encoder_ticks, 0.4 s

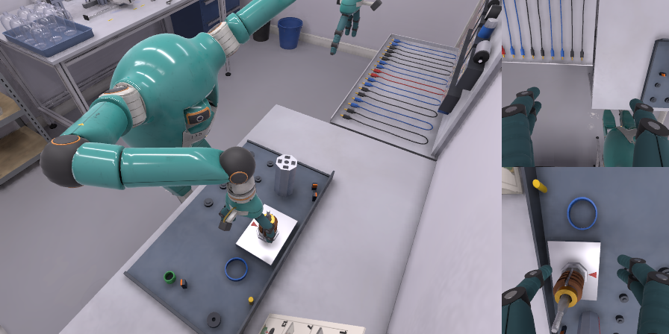R joints 131 80 -102 99 -73 78 38, 538 -285 89, 8 1 -100, -99 -8 -8, 96, tips 0 -58 146, 12 54 147, -12 55 147. L joints 145 84 -88 81 -66 115 -58, 485 349 301, 0 0 -100, 0 -100 0, 126, tips 0 75 145, 12 -74 147, -12 -74 147. Torso joints 394. Base. Camera 748 -564 728, -38 54 -76, 83 55 -2
3543,2963,888,3174,1221,2937,2477,96,0,-58,146,12,54,147,-12,55,147,3703,3004,1051,2973,1300,3357,1390,126,0,75,145,12,-74,147,-12,-74,147,394,0,0,2048

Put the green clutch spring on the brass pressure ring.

3556,3138,865,3253,1213,2977,2271,70,0,-48,146,12,36,147,-12,38,147,3706,3003,1052,2972,1300,3359,1390,126,0,75,145,12,-74,147,-12,-74,147,393,0,0,2048
